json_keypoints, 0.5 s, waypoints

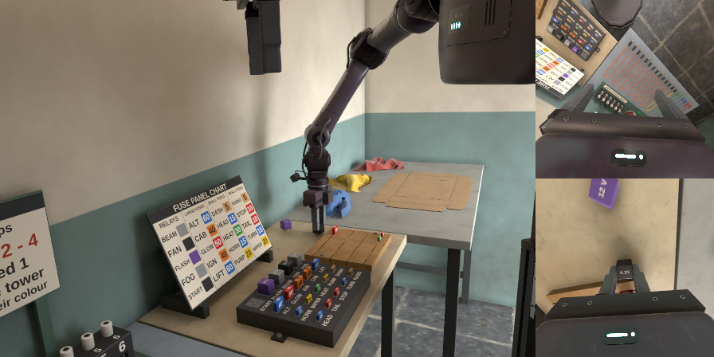R 249 -562 37, 1 0 -100, -69 -72 0, 27. L 499 115 515, 0 0 -100, 0 100 0, 110. Base. Camera 578 645 498, -14 -96 -24, -99 16 -5
{"right": {"points": [248.7, -561.7, 157.5, 265.8, -545.2, 37.5, 232.9, -579.2, 37.4]}, "left": {"points": [498.8, 114.9, 634.9, 498.6, 180.1, 515.0, 498.5, 50.1, 514.7]}, "base": [0.0, 0.0, 0.000]}

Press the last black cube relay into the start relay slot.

{"right": {"points": [250.4, -561.3, 183.5, 257.8, -554.3, 63.5, 243.8, -568.6, 63.5]}, "left": {"points": [499.2, 114.8, 634.7, 499.0, 180.0, 514.8, 499.0, 50.0, 514.6]}, "base": [0.2, 0.0, 0.000]}
